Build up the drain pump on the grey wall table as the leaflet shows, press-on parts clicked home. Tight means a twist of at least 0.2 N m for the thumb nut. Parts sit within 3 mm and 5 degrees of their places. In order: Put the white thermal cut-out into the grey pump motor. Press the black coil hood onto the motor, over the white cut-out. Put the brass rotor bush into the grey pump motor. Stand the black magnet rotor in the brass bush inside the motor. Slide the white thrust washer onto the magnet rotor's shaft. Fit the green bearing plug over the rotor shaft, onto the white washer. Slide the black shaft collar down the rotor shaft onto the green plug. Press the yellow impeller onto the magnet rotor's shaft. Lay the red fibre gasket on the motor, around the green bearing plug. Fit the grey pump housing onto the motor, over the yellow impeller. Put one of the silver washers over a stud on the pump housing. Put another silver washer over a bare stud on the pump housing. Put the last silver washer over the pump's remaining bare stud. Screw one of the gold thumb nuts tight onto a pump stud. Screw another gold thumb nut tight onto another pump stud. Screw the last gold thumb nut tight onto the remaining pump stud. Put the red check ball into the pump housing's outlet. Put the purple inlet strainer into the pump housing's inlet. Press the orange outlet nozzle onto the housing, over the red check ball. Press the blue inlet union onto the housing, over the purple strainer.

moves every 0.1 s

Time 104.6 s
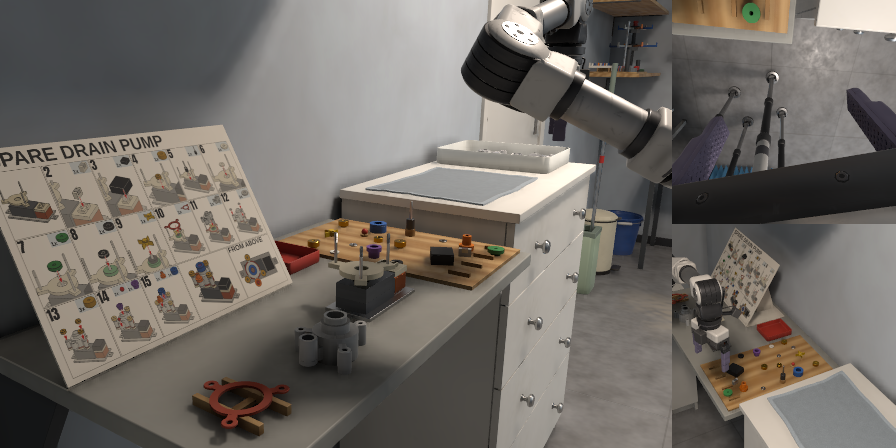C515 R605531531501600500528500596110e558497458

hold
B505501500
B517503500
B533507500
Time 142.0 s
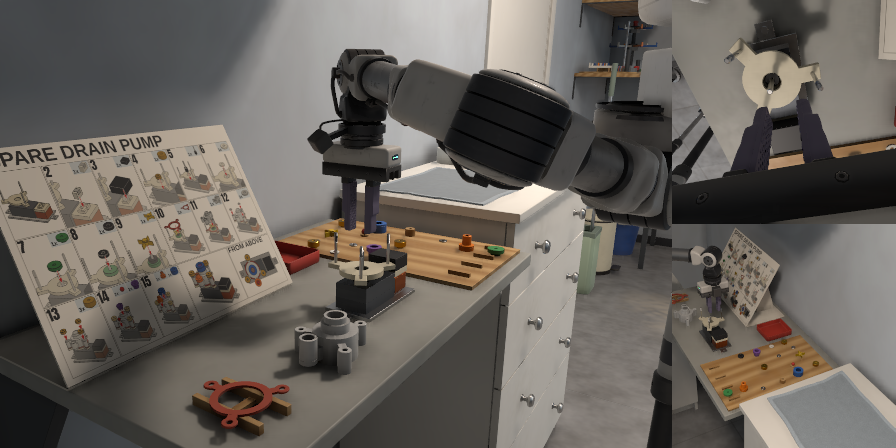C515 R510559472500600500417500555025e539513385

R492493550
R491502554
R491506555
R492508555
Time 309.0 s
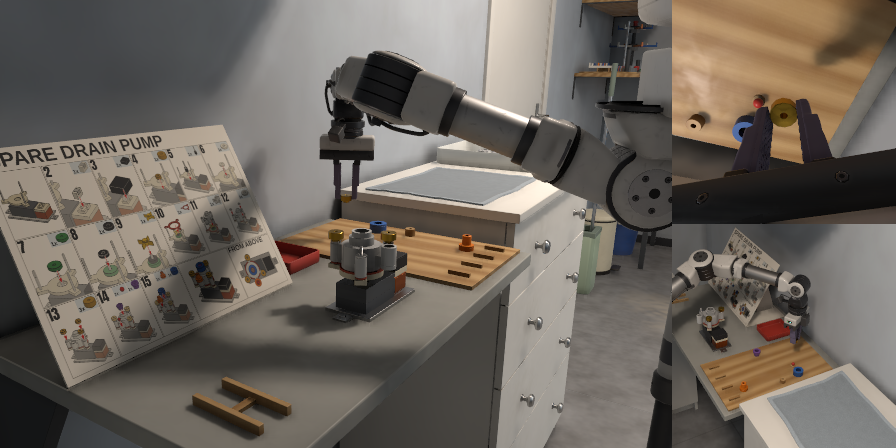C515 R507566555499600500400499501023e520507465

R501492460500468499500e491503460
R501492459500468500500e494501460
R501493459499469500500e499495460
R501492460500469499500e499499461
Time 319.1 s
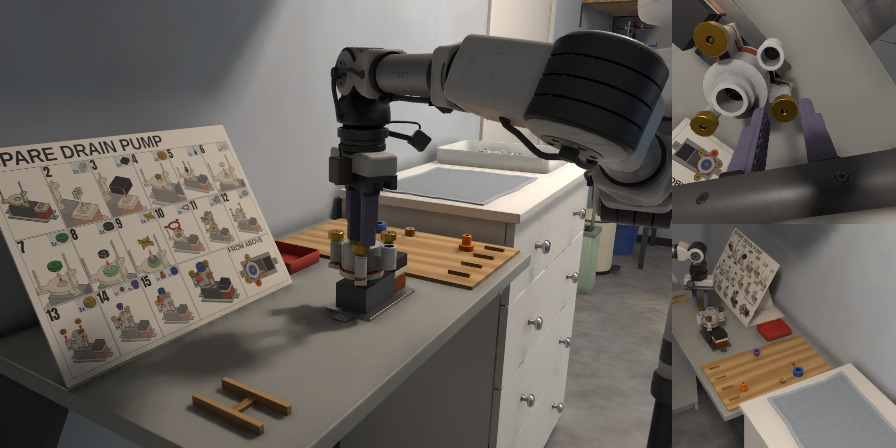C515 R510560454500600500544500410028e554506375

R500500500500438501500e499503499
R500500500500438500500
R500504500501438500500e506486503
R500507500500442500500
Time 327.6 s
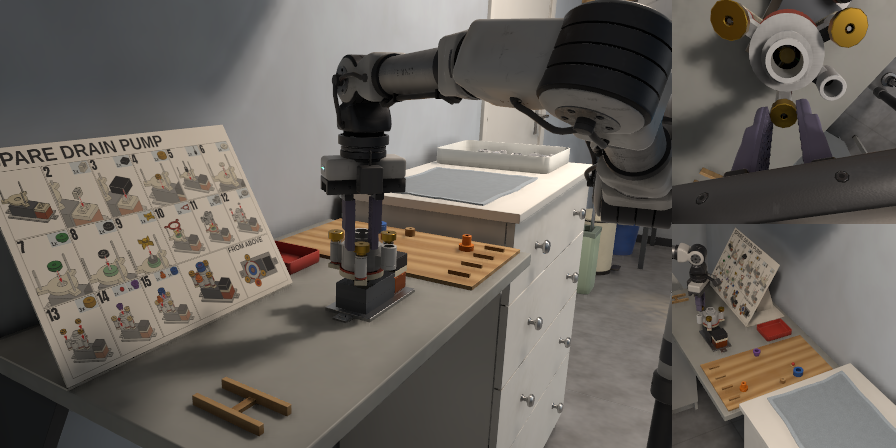C515 R510562454500600500598500521023e556500376

R500500500500525500500e495514496
R500500500500548500500
R500500500500560500500
R500500500500562500500
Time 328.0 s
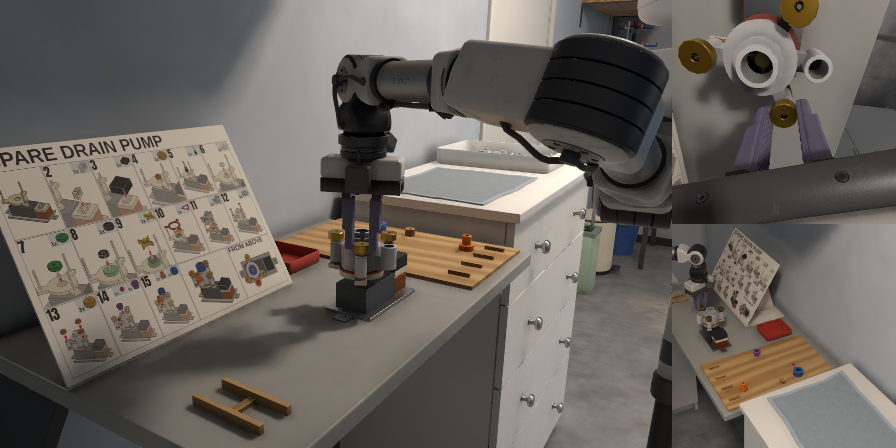C515 R510562454500600500594500465023e553507375

R500500500500562500500e490527497
R500500500500562500500
R500500500500562500500
R500500500500562500500e496509501
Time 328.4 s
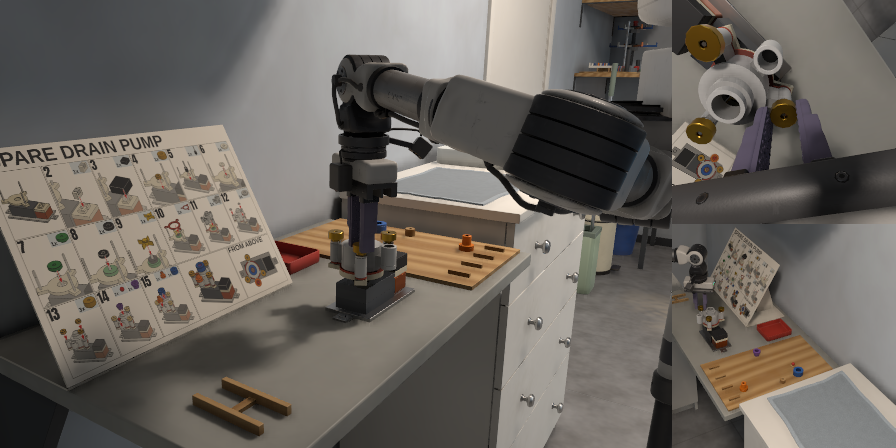C515 R510562454500600500531500405023e550517374

R500500500499562500500e497505501
R500500500499562500500e499499501
R500500500499562499500e499499501
R500500500499562500500e501495501
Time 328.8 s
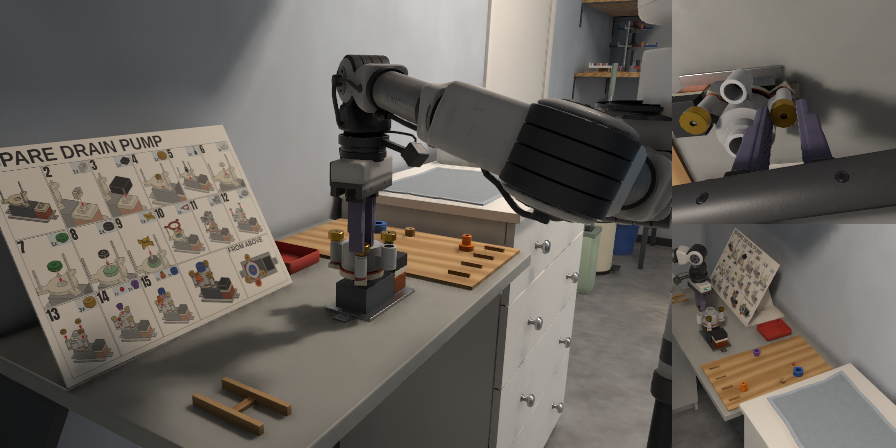C515 R510562454500600500446500416023e549518374

R500500500499562500500e500497501
R500500500500562500500e499501501
R500500500500562500500e500499501
R500500500499562500500
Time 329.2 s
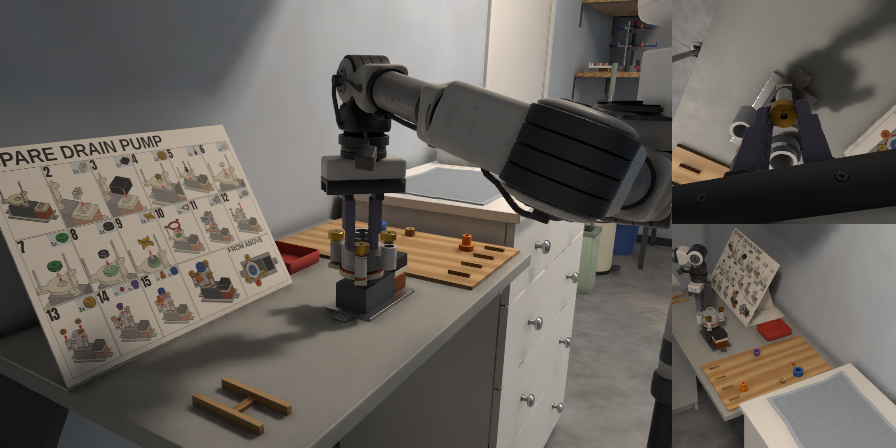C515 R510562454500600500400500490023e549518374

R500500500499562500500e500499500
R500500500500562500500e500501500
R500500500500562500500e501498500
R500500500499562500500e499502500
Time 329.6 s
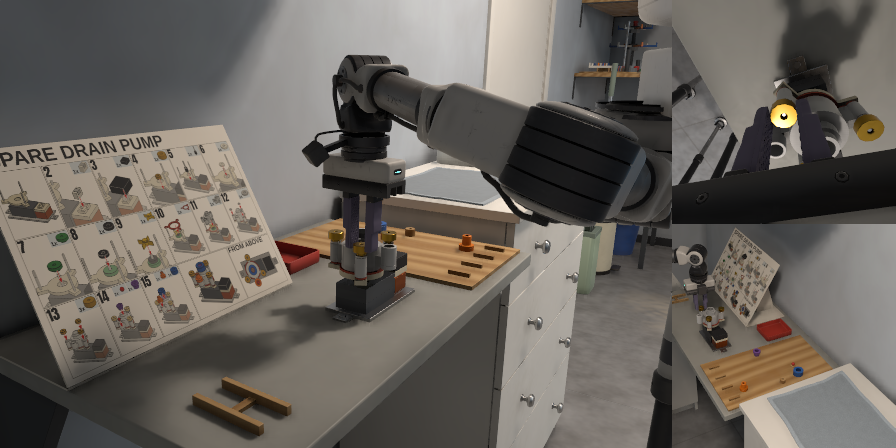C515 R510562454500600500430500572023e549519374

R500500500499562500500e501495501
R500500500499563499500e500497501
R500500500499563499500e499499501
R500500500499562500500e499500501
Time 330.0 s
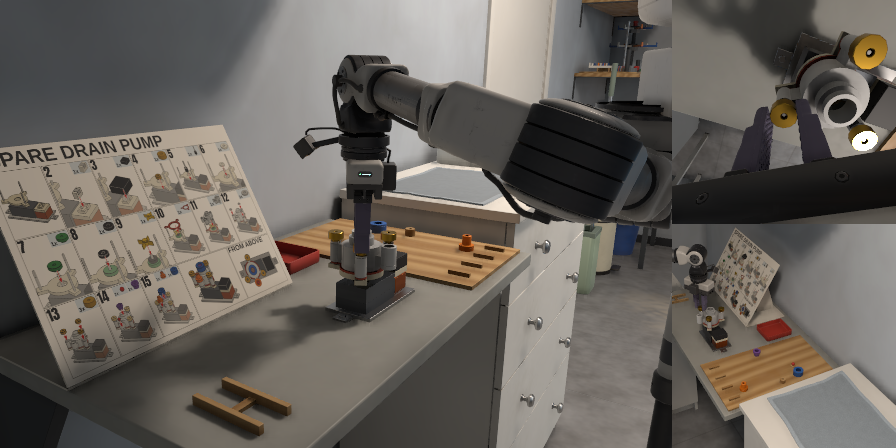C515 R510563454500600500513500599023e549518374

R500500500499562500500
R500499500499558500510
R500499500500537500505
R500499500500514500500
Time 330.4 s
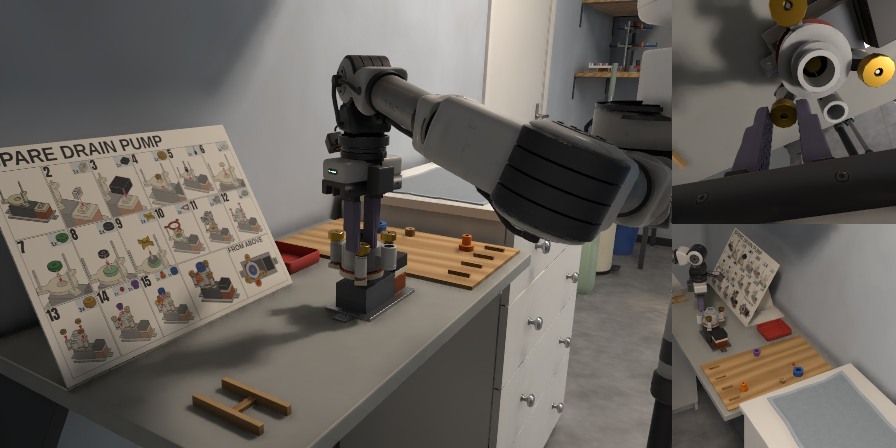C515 R510563454500600500577500563024e548523374

hold
hold
R499501500500500500500
R500500500500496500500
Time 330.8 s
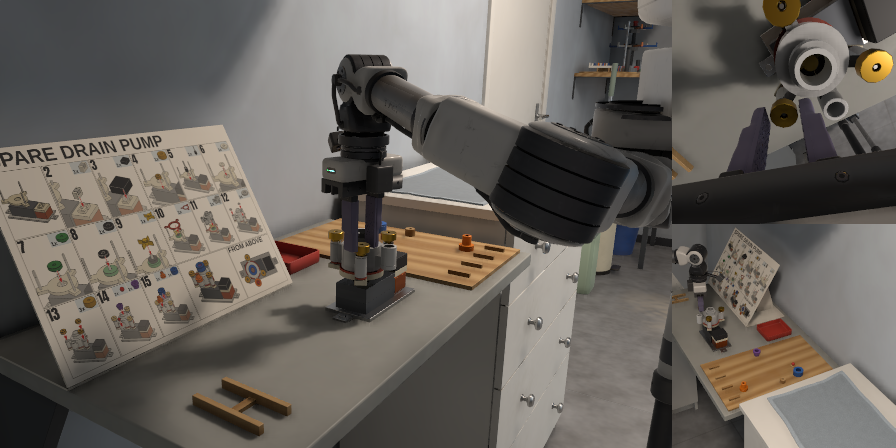C515 R510562454500600500579500562028e548523374

R500496500500475500500e504486500
R500492500500452500500e507475501
R500493500500441500500
R500498500500439500500
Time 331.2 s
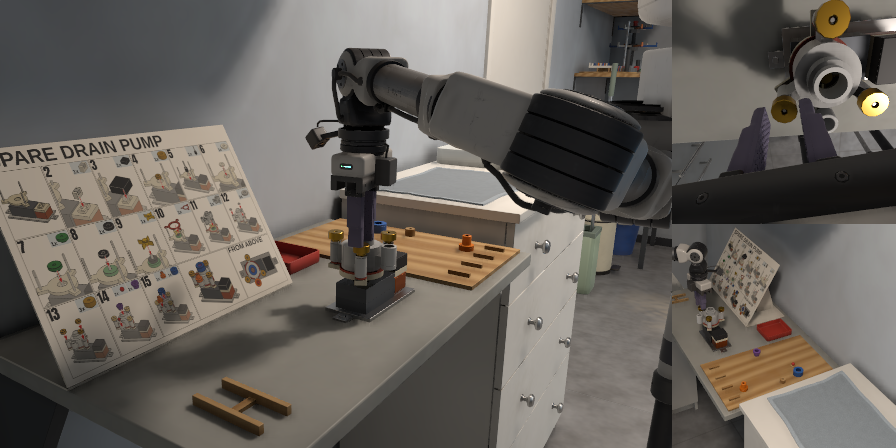C515 R510560454500600500534500594028e550515374

R500500500500438500500
R500500500501438500500
R500500500501438501500e507485501
R500500500500438501500e505490500
